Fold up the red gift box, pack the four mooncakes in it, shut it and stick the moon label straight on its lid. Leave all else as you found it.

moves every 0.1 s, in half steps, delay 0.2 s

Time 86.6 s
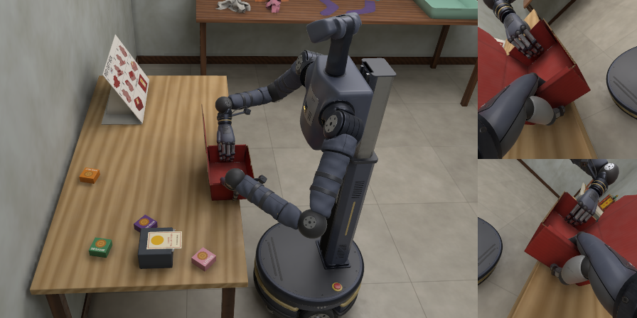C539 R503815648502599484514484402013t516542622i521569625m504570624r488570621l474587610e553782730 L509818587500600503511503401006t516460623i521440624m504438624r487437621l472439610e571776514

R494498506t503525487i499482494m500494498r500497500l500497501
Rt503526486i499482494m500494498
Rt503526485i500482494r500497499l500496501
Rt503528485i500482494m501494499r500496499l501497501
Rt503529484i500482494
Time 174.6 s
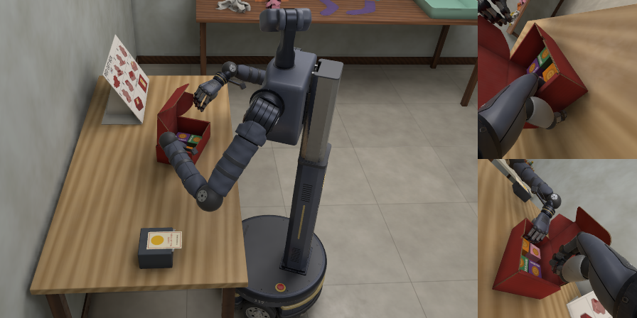C539 R470785693455585473463455419000t513543623i522551625m504553625r487551622l473553610e571779749 L448818637487599506472502404015t515470624i520442623m504437625r487438622l473435609e486782546

R494504494532490494500 L504508500i503488503
R494506494532490494500 L504506500499500498500i503489503
R492506495532490494500 L504506500499498498500i502490503m500501500
R491510496532490494500 L503506501
R481530500524492497500 L504506502
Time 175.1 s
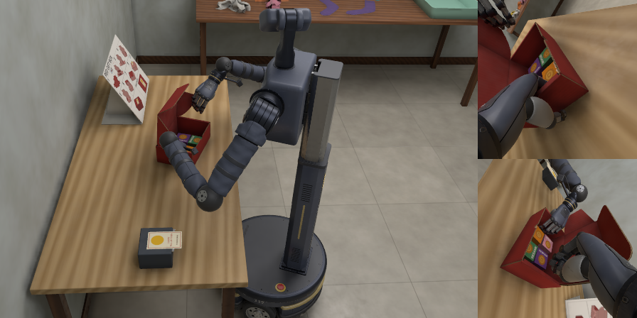C539 R469787693462592497470485406000t513543623i522551625m504553625r487551622l473553610e557775753 L448817637487599506473502404017t515469624i523437625m504437625r487438622l473435609e486782546

R472550503515496498500 L504504502
R477556505 Li500493502
R489550505t502502500 L504502502i500495502
R497546502t503503500i499497500
R502548503t502503499i499497499r500496500l500496500 L501496502500498500500i499498501
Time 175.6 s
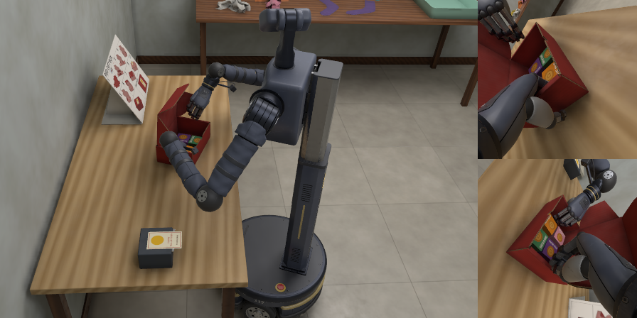C539 R464797693464593510474501403000t513543623i522550625m504553625r487551622l473553610e548776751 L449817637487599505474502403018t515469624i523435626m504438625r487438622l473435609e486781546

R500548507i500499500 L499468503i498501499
Rt506520492i500492497m500495498 L495436503i498505498
R500546512t509535481i498485492m501491495 L491420501508500497500i499506498
Rt510544473i496481489m501490494 L489422497516500495500
Rt510544473i496481489 L488436491523500491500
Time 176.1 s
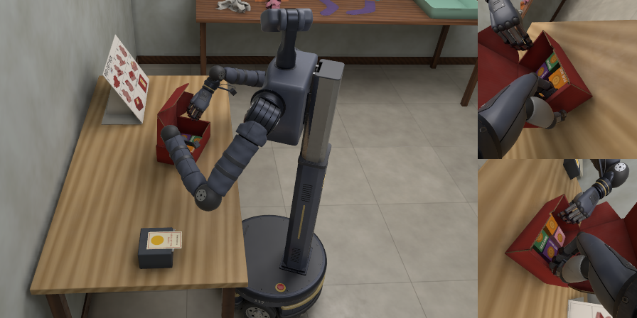C539 R463798692461591510474499403000t512540624i522544623m504551624r487547622l473549610e549777750 L450807636486599506475503403018t515469624i521434626m504438625r487438622l473435609e485780545

L483450487529498487500
Ri497481489 L477462481531496485500
L477470479532494487500
R499544510500498493500 L476476480531494485500
L473478484531496485500
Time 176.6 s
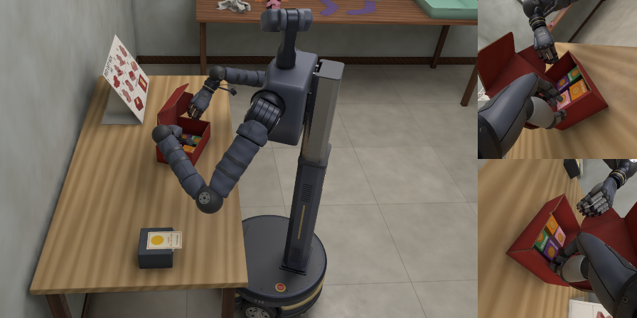C539 R464798692461592510474499404000t510543623i521544623m505551624r487547622l473549610e549777750 L447791633495595531478529407016t515469624i521437626m504438625r487438622l473435609e486777539

L465482493531498485500
L459486502531500485500
L458488507530502484500l500501500
L460490508528502485500
L473494505518500491500l500501499
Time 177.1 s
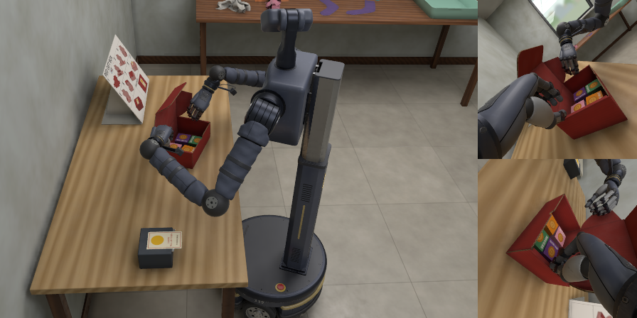C539 R464798692461592510474499403000t510543623i521544623m505551624r487547622l473549610e549777750 L440785630505582558486558420016t515469624i521437626m504438625r487438622l473435609e491780539

Ll499500499
hold
Ll499499500
hold
hold
L494504506l499499501
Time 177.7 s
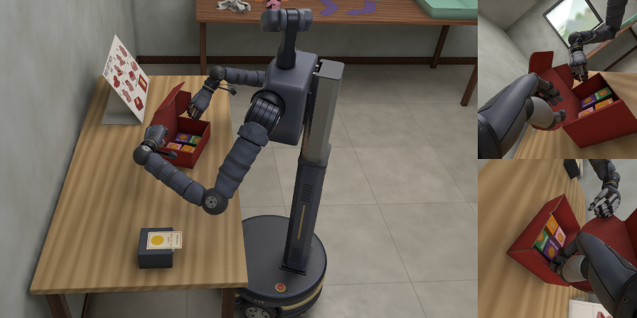C539 R464798692461592510474499403000t510543623i521544623m505551624r487547622l473549610e549777750 L437783631509574566488567427016t515469624i521437626m504438625r487438622l472435609e490783544

L494506506
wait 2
Ll500501500
hold
Rt510536480i498483491m500492496 L488502481501502497500t500496500i500506500m500505500r500506500l500506500
R500538507t508529486i498487493m500495497 L479498443507504496500l500506500
Rt508524490i499490495m500496498 L465496425510504496500t500496500i500506500m500505500r500506500l500506500
R500536507t507520492i499492496m500497499 L456496436511506498500t500496500i500506500m500505500r500506500l500506500
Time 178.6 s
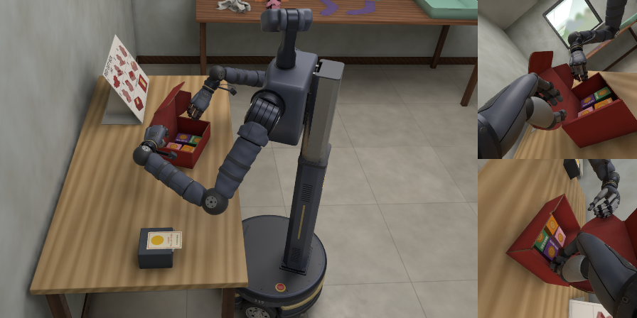C539 R464798692461592510474499403000t510543623i520544623m505551624r487547622l473549610e549777750 L436783630510574566488567427014t515468624i521439626m504439625r487439622l472437610e490782543

Rt507518493i499493497 L437496466508506497500t500496500i500506500m500505500r500506500l500506500
Rt507516494i500494497m500497499 L415498503505506497500t500496500i500505499m500505500
Rt507515495i500495498m500498499 L411500531503504498500t500496500
R498536508t507513496 L428502547502504499500t499496500m500502500
R498536508i500496498 L454506559t500498499i500502499
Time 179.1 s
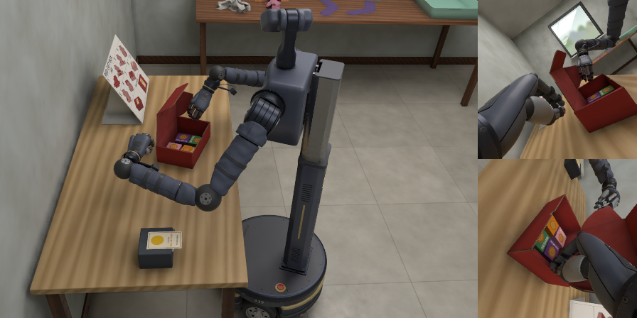C539 R464798692462592510474500403000t509543623i520544623m504552625r487547622l473549610e549777750 L423781617515568572486574434000t516462624i521448626m504448625r487449622l472446610e482779546

Rt507512496 L477510573t500493498i500505499m500502499
L503512557t501489496i500507498m500503498
L530508514502498499500t500496499i500504499m500501500
L551506483504498500500i499503499
Rt507511497 L557506479506498499500e558528453
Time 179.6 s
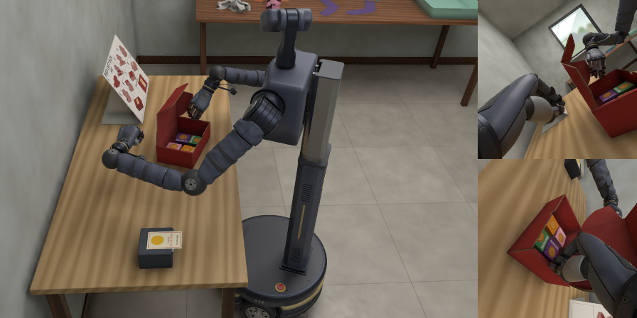C539 R464798693462592510474500403000t509543623i520545623m504553625r487547622l473549610e549777751 L414782631517567572485574435000t515458624i521449626m504450625r487449622l472447610e472777560

Ri500497499 L557508490510498496500t501497499e560526460
L558510502514496496500
L545508508512498497500
L519506507
L499504506
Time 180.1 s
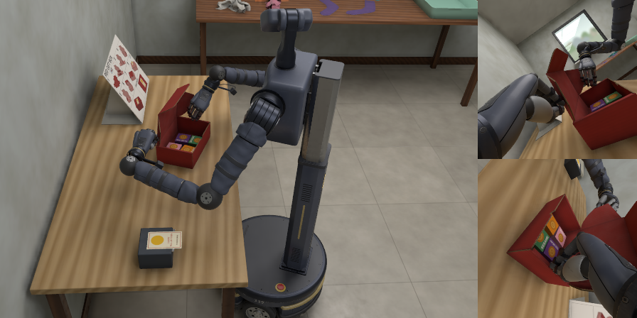C539 R464798693462592510474500403000t509543624i520545624m504553625r487547622l473549610e549777751 L430783628515561578488579440000t515459624i521449626m504450625r487449622l472447610e487784550

hold
hold
L516508518506492499500
L537510533512484497500
L539510540512478497500
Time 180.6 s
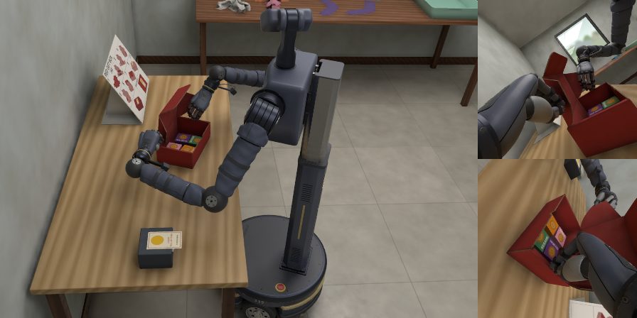C539 R464798692462592510475500403000t509543624i520545624m504553625r487547622l473549610e549777751 L433783629515558580489581443000t515459624i521449626m504450625r487449622l472447610e490786550

L525506541511472498500
L512502542506468499500i500503499
L504498540503466501500
L499496536502466499500i500502499
L495496534502466499500
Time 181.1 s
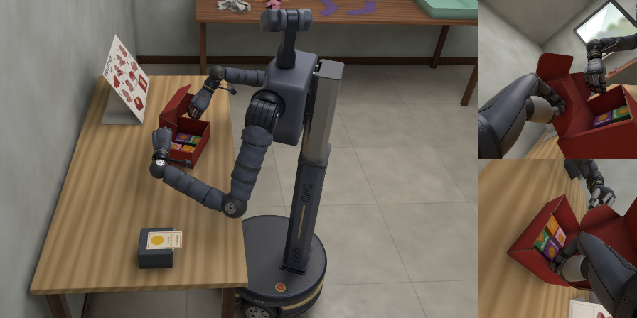C539 R464798693462592510475500403000t509543624i520545624m504553625r487547622l473549610e549777751 L440784639495551586503586449000t515459624i521450626m504450625r487449622l472447610e507794552

L493498530500466500500
L492500529500468500500e535508507
L492502529499468498500
L496502524499470498500t500497498
L520498490494492499500
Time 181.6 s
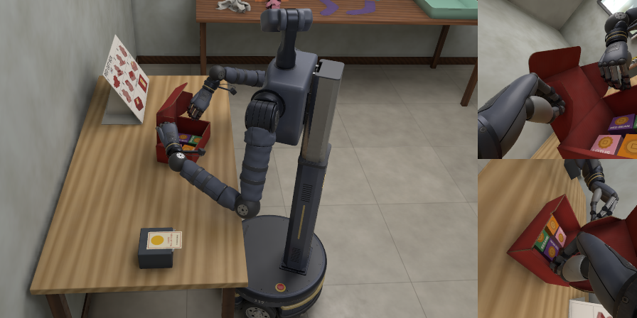C539 R464798693462592510475500403000t509543624i520545624m504553625r487547622l473549610e549777751 L439782646468550581518587453000t515459624i521450625m504451625r487449622l472447610e519798555

L546496453491518496500i500501500
L557498432490530495500t501497499
L554498436491530496500i500502499
L533498463493518497500
hold
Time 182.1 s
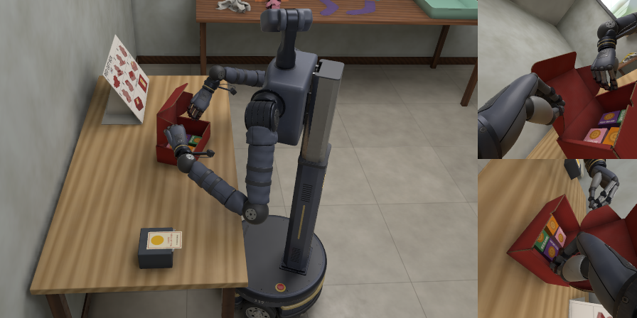C539 R464798692462592510475500403000t509543624i520545624m504553625r487547622l473549610e549777751 L450781636473556579518583447000t514459623i521449626m504451625r487449622l472447610e526793544

L497504502
hold
hold
R510498505t507510497i500497499m500498500 L495496489502508499500r500499500
R522462505499500494500t506498500i501509503m500508502r499511502l497509502 L495488477503512501500t500507502i500492502m500490502r499490502l498491502
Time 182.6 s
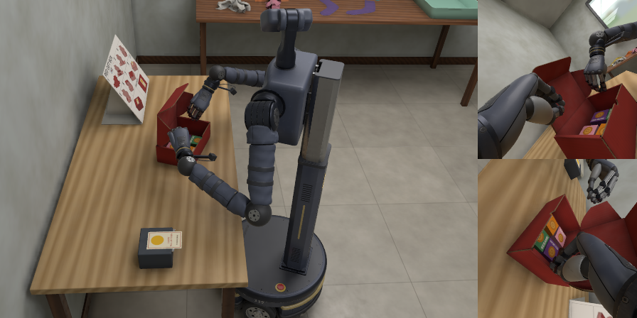C539 R464798693462592510475500403000t509543624i520545624m504553625r487547622l473549610e549777751 L453781633478557579515582445000t515459623i521449625m504451625r487449622l472447610e528791539

R522450510486500497500t504476502i502530504m500520502r498525503l496529502 L498484471504514502500t500525503i501475503m499473503r499473502l497477502
R522460517475500497500t504460501i502538502m499532501r499539500l499536500 L504482469506514501500t500536501i500463500m500465500r499464500l500469500
R520472521469500496500t502465500i500533499m500530499r500533498l502527498e545490512 L496482474504514500500t500530499i499473499m501475499r501474498l500473497
R516478523466502495500i499520497r502519497l501515496 L482484483504514500500i499483497m501483497l502483496
R515482524466502495500r502507498l502509497 L474486488504514500500m500491499r501493498l502492497
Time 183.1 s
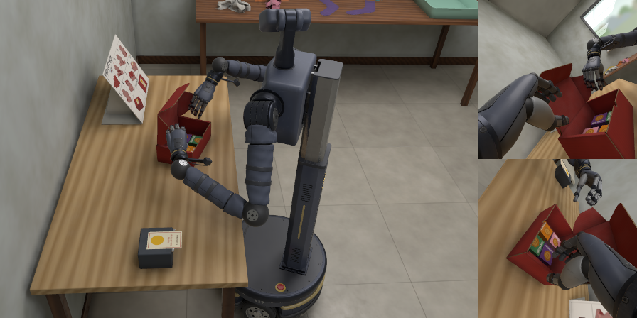C539 R469790695465594499474489404049t515514626i522578628m503579627r486580624l469581611e552773755 L453777627486554583509584446053t515487626i522419627m503420627r486418624l470419611e526790538

R515484524468500494500 L473484486503514501500
R516482523468500494500 L477482486503514501500
R516482523466502495500 L478484488504512500500r500499500
R516482523467502497500 L477488498506508494500
R515482524469502496500 L480490505505504490500
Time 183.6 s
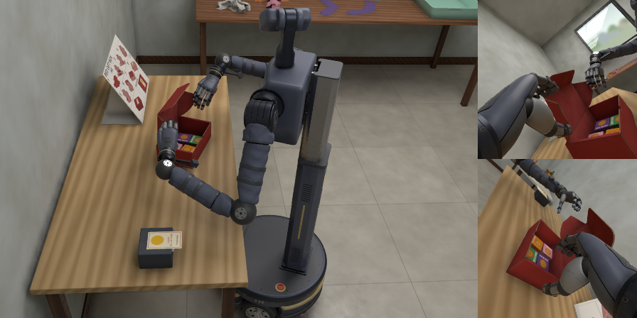C539 R473784700470590470472461412075t515502624i521591625m504592626r488592622l472593608e563772756 L447772623497551586502586449075t514498624i521409625m504408626r487408621l473409609e516788538

R515484521468500494500 L481492512504500488500
R513484520466500495500 L482492513503500486500
R496482517468504494500 L482492513503500486500
R477480512470506493500 L481492512503500486500
R462476507468506494500 L481492512503500486500
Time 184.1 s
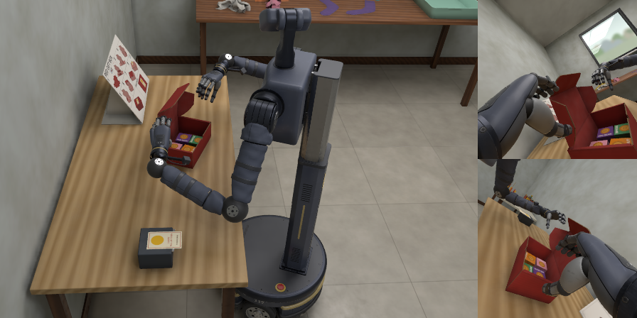C539 R477778705473578444469437429075t515502624i521591625m504592626r488592622l472593608e570775753 L442769625505547588509587452075t514498624i521409625m504408626r487407621l473409609e508788540

R454476505468508494500 L482494513503500486500
R450478503470508493500 L484494512503498486500
R452478502470508493500 L484492512504498488500e483498503
R453476503468508494500 L481492512504500488500
R453476503468508494500 L481492512505500485500
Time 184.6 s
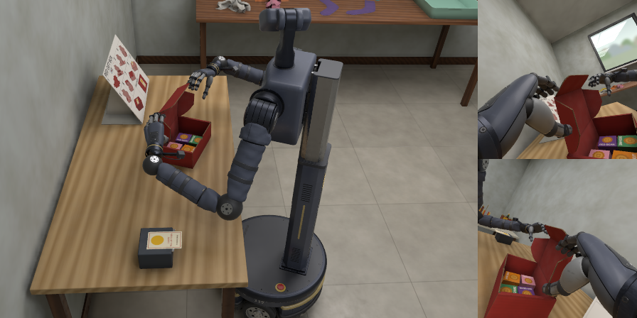C539 R466771706473560425460422452075t515502624i521591625m504592626r488592622l472593608e562781748 L438767629511543589521587455075t514498624i521409625m504408626r487407621l473409609e504788543

R452476502468508494500 L482492513505500485500
R454480498471508495500 L486492516504500488500
R467490481483506496500 L495498526502500492500
R480500460e490508487 L506504541
R489506455e495506489 L514506545
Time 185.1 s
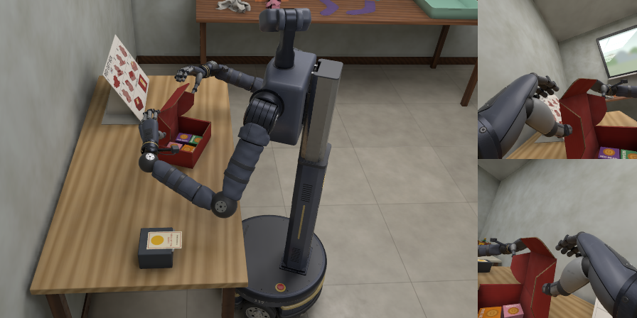C539 R453764706470539413453415479075t515502624i521591625m504592626r488592622l472594608e552786741 L433765633516538591531586459075t514498624i521409625m504408626r487407621l473409609e499788545

R491508459e495510484 L513508544
R490510464e494510483 L509510537
R490512469e493510485 L506512529t501500500
R495508480e496506490 L504510518
Rt499500500e501502497
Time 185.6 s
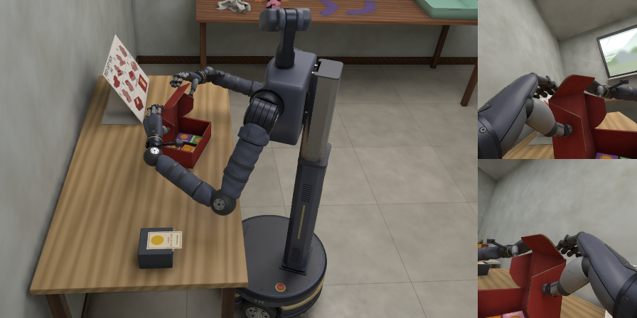C539 R450766695470539413452415479075t515502624i521591625m504592626r488592622l472594608e549788737 L436767644516538591532585459075t515498624i521409625m504408626r487407621l473409609e498790551

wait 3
L500500500
L502498499
R502498499 L505498497
R503498498 L505498497
hold
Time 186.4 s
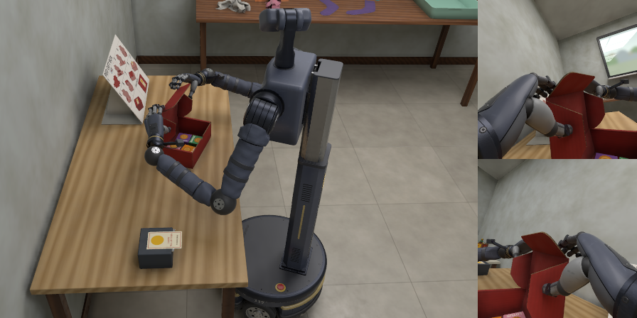C539 R449767693470539413452415479075t515502624i521591625m504592626r488592622l472594608e549789736 L437767645516538591532585458075t515498624i521409625m504408626r487407621l473409609e498791552

hold
Lt500499500
Rt501501500
R510504496500500507500 L508504497503502508500
R525512494502498518500 L525512494507506519500
R537520491504496526500 L535520492509508525500
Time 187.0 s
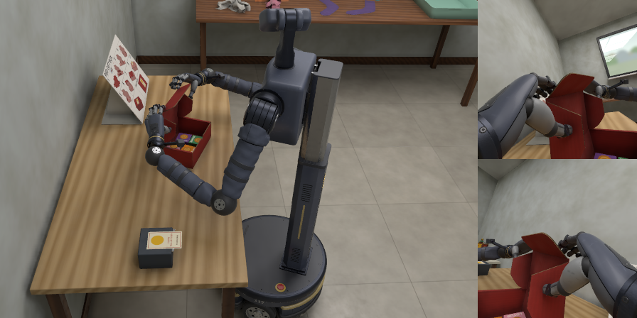C539 R450767693469539413453414479075t514501624i521591625m504592626r488592622l472594608e549789736 L437767645516538591531586459075t515499624i521408625m504408626r487407621l473409609e499791551

R540520489506494529500t501500500 L539522490508510528500
R536522490509492530500 L536522490507510531500
R532522492512490528500t501500500 L531524490505510530500i500501501
R531524493515490528500 L529524489500510531500
R532524494517490527500 L529526489498510532500i500502501
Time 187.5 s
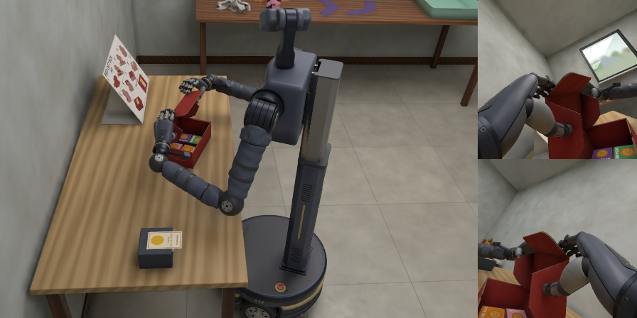C539 R459772691464536414476407472075t515502624i521592625m504592626r488592622l472594608e554793730 L446772642514535592505593464075t515498624i521407625m504408626r487407621l473409609e505795554

R530526495519490526500e509498506 L527526490498508532500i500503501
R527528495519492526500e508496509 L525526491497508530500i500504500
R517516516514492519500e500492514 L519520493496506524500
R498490550510494508500 L510512496498504513500i500504500
R465482557511494498500 Li501504500
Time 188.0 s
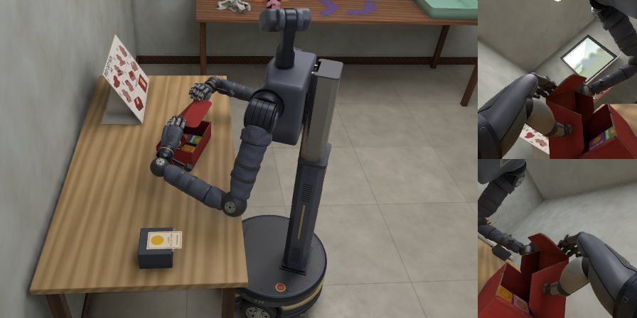C539 R467779690462540417503410456076t515502624i521592625m504592626r488592622l472594608e557793730 L453779639510540591476590463076t515498624i521407626m504408626r487407621l473409609e508795554

R427496534519488493500
R404508508525484491500
R401512493525484491500 L497500499
R417518472523486491500
R438526442519488493500
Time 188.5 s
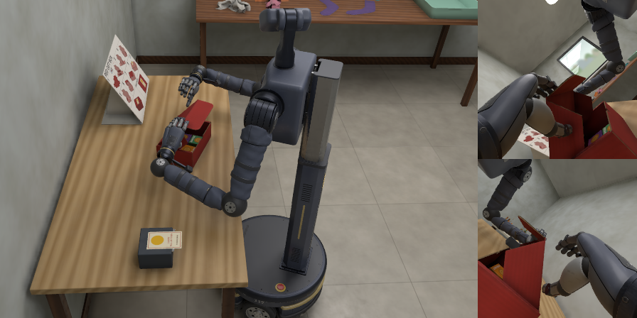C539 R452779699472554421506418442075t515502624i521592625m504592626r488592622l472594608e539786737 L454780639510541591473589463075t515498624i522408625m504408626r487407621l473409608e508795554

R452532422517490494500
R453534416516492495500 Li499504501
R456536414516492495500
R465540413516492495500e454488460
R480540426512492497500e468492468
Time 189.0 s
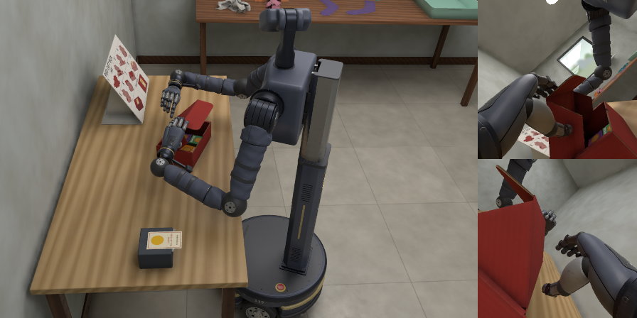C539 R436787682485568428508429430075t515502624i521592625m504592626r488592622l472594608e516779730 L454780639510541591473589463075t515498624i521408625m504408626r487407621l473409608e508795554

R495538447509494499500
R503530467 L520498497492496495500e517494475
R503514486 L554492488482490490500
L577490492475486487500
L578492513475486487500
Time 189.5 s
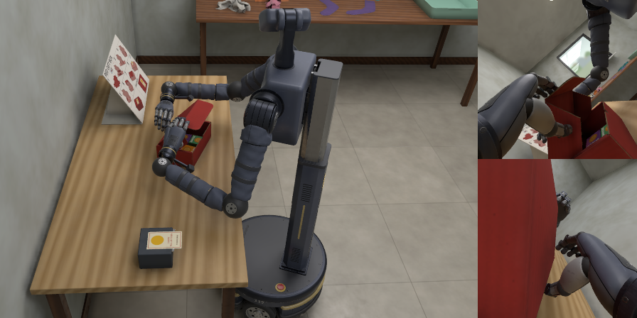C539 R433797666490574434510434425075t515502624i521592625m504592626r488592622l472594608e509778721 L457780638509544589476588459075t515498624i521409626m504408626r487407621l473409608e509795552

L568496538480488487500
L557498559483488487500i500501499
L549506564485490491500i500500499
R500500500502500499500 L538516557486490492500i500498500
R502500499 L523528540488488496500i500497500
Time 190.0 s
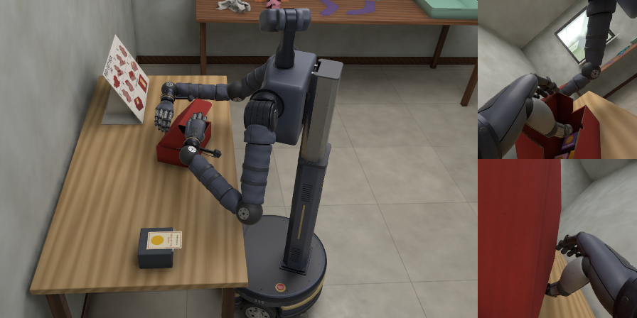C539 R433797666490574434510434425075t515502624i521592625m504592626r488592622l472594608e509778721 L475779646505561579492580440073t515498624i521412625m504407626r487407621l473409608e521791541

R503500498501498502500 L511540521487484498500
R504500500 L502550511486480500500
R504498500 L495550508486476500500r500502501
R504498500499498503500 L487546510485476498500
R504500500500494504500 L480544513483476496500l499498499
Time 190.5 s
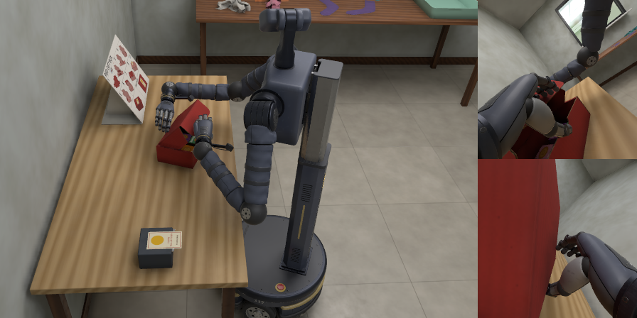C539 R434797666490575434511435425075t515502624i521592625m504592626r488592622l472594608e509778722 L479789654495570571504572430075t515498624i521409625m504408626r488406621l473408608e525792542

R503502501500494504500 L480534510487480498500r500503500
Rt501500500 L489518505493490500500r500501500l496499500
Ll495498500
Lr500499500
L497500499499500498500l495500500
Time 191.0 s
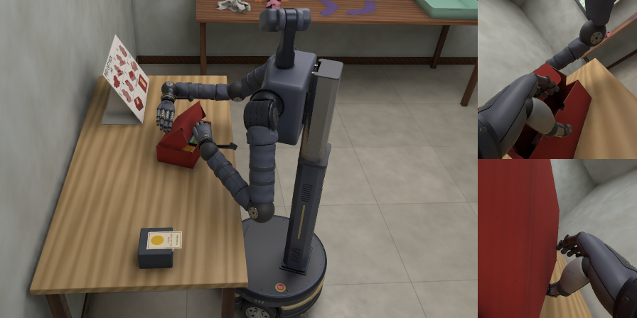C539 R435797666490574434516436425075t515502624i521592625m504592626r488592622l472594608e509778721 L475797655486576563516565425075t515498624i521409625m504408626r488408622l475407608e532795547

Ri501500501
hold
Rt501501501 Ll495499500
R503502501502496503500 L503508501
R507506503502490511500i501499500 L510522501
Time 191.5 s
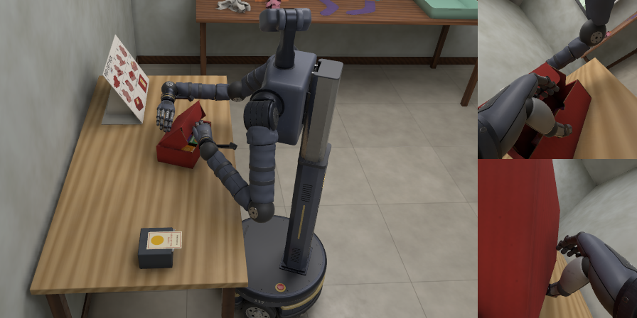C539 R435797666490574434515435425076t515501624i520592626m504592626r488592622l472594608e509778722 L475797655486577563516564425075t515498624i521409625m504408626r488408622l473407608e532795547

R512508504501484513500i501501500 L514532500
R515510505502482515500t500507500i502497500m500498499 L519536500
R512514504503486512500t500516500i502492501m500496500 L516528499
R507522503t500521499i502487501m501494500 L511516498l498501500
R501530502t501513499m500497500 L508506497
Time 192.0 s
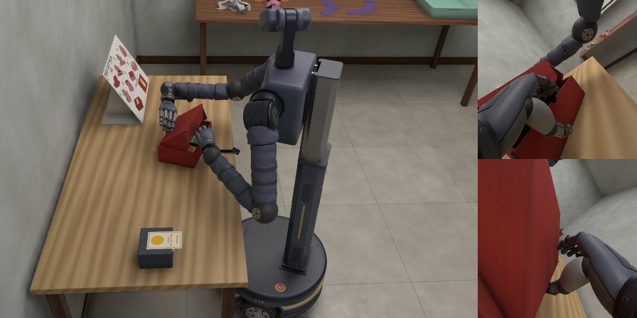C539 R437798667489574433529438427072t515506625i519595625m504590625r488592622l472594608e508777721 L479804655486577563517564425075t515498624i521409625m504408626r488408622l471405607e535794545

R501534502503498501500t502503500i502489501m500501500 L506502499l498500500
R503538498t503495500i502491501m500503500 L506502499l498498499
R503540498t503492500i503491501m500503500 L506502499
R501538497t503492500i503491501m500502500 L503500498l498497499
R501532497t502493500 Ll498495499
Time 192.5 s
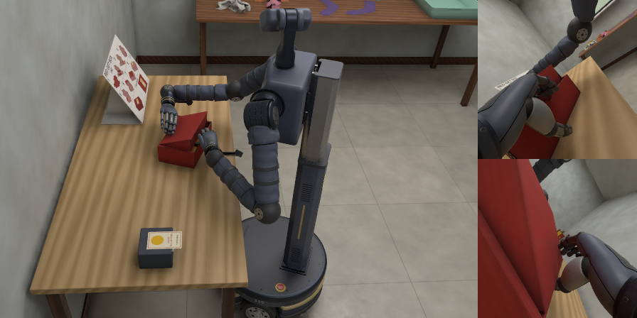C539 R437803668489573432532438428064t512515625i518599624m504589625r488592622l472594608e507777720 L482806655486577562517564425075t515498624i521409625m504408626r488408622l472410608e537793544

R500528496t501495500i503489502m501499500 L494492487502504499500
R501528494t500496500m501498501 L488482462503510501500e469476453
R501530494 L483474442503516501500l497497499e456460433
R501532494t500498500i502489502m501498501 L477470432504518500500l495497499e455452431
R500534496t501498500 L466466427506520499500l494497498e460452440
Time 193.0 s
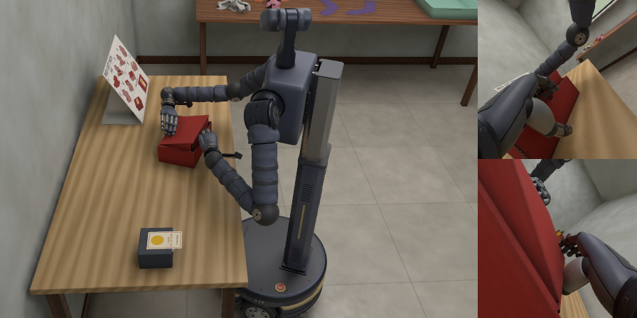C539 R437805668489572431532437429077t515506625i519602623m503594625r488592622l472594608e507777719 L482804650489576564512565425075t515498624i521409625m504408626r488408622l475408608e535790539

R501532497t501505500i501485502m501489500r500487500l500488502 L459464419506524499500l498499499e466458453
R503530498 L452460419504524500500l501501501
R503532498t502505500 L443460423504524500500l502501501
R502536496r500499500 L432462429504524500500l502503501
R502540496 L422464435506524499500l501500500
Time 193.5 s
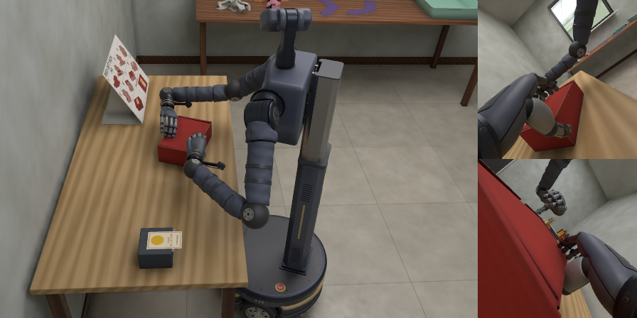C539 R436806668490574434533439428072t513509624i521597624m503594625r488583622l472582610e506776719 L473794629502573568497568427075t515498624i521409625m504408626r488408622l471406607e525778524

L434474454503518498500l500499500
Rt501500500r500500499 L463488478
R501528497
R497504499
R493474500r500500501
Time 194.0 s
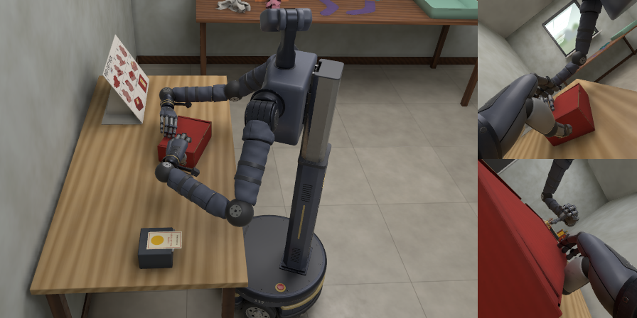C539 R436806668490574433533439428071t514510624i520598624m503594625r488583621l472581610e505776718 L460786616513571569487571430075t515498624i521409625m504408626r488408622l473406608e512776524

R489444502
R492418503t501494500i500501500m500504500r500508501l500506500
R499406503t500492500i500506500m500508500r500509500l501510499e496482524
R500426500t500493500i500505500
R500466500500500500500l500506498
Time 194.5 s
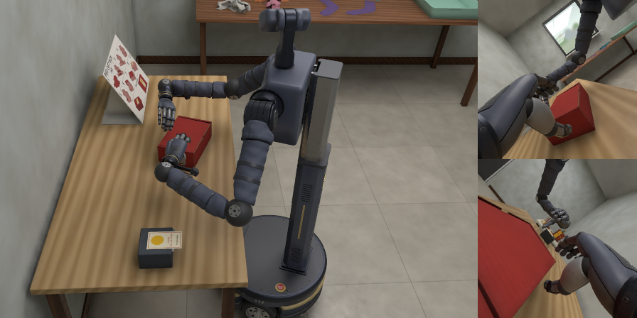C539 R435793668490575434532440427066t515507624i521589626m504587625r488588622l472586610e505775721 L459787617513571569487570430075t515498624i521409625m504408626r488408622l473406608e512776524

R500494500
hold
hold
B496500503
B485500511
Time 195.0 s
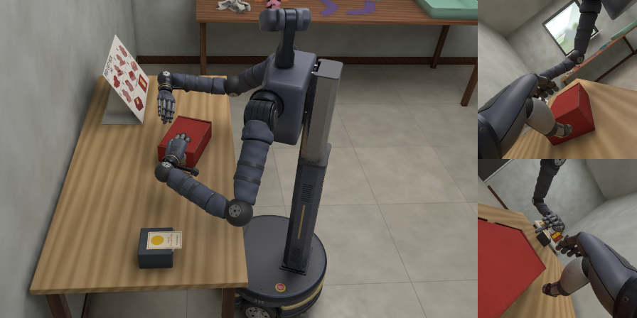C539 R435786668490575434532440427075t515502624i521592626m504592625r488592622l472594608e505773723 L459787617513571569487570430075t515498624i521409625m504408626r488408622l473406608e512776524

B469499522
R509494495 B456499532
B447498537
R505496497 B445498539
L500500500 B449498536
